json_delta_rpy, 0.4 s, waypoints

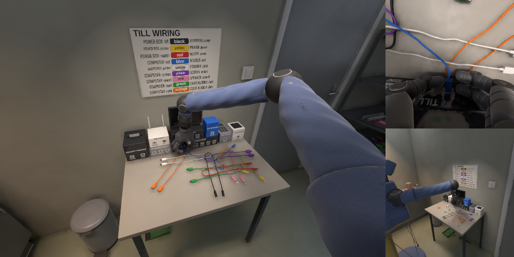R 911 -205 831, 18 0 -98, -3 100 0, 22, tips 0 -23 159, 15 21 160, -15 24 161. Base. Head -17 32. Camera 143 -32 1497, 81 -25 -54, -29 -96 0

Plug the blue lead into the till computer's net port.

{"arm": {"position": {"x": -3.9, "y": 0.0, "z": 1.1}, "rotation": {"roll": -0.2, "pitch": 2.7, "yaw": -2.0}, "grip": 0.14, "thumb": {"thumb_x": 0.0, "thumb_y": 0.4, "thumb_z": 0.0}, "index": {"index_x": 0.0, "index_y": -0.1, "index_z": 0.1}, "middle": {"middle_x": 0.0, "middle_y": -1.9, "middle_z": -0.3}}, "base": {"forward": -0.3, "left": 0.0, "turn_left": 0.0}}
